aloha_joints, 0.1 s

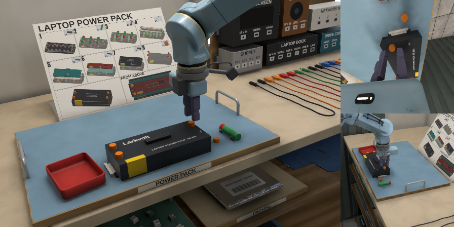R joints -14 19 15 104 -24 69 -78, 473 196 90, -1 0 -100, -100 1 1, 22. Torso joints 399. Base. Camera -128 553 416, 82 -40 -42, -47 -88 -6
[-0.237, 0.332, 0.260, 1.812, -0.426, 1.203, -1.356, 0.30, 0.399, 0.000, 0.000, 0.000]

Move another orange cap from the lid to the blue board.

[-0.241, 0.348, 0.260, 1.827, -0.420, 1.163, -1.335, 0.30, 0.399, 0.000, 0.000, 0.000]
